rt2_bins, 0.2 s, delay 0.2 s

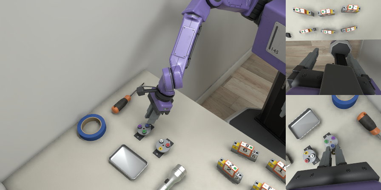R 682 -146 66, 41 -11 -91, -25 -97 0, 17. L 397 231 230, 0 0 -100, 0 -100 0, 94. Camera 1011 392 985, -31 -55 -78, -83 56 -6

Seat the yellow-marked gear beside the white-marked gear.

0 136 152 127 127 128 142 255 128 128 128 128 128 128 0
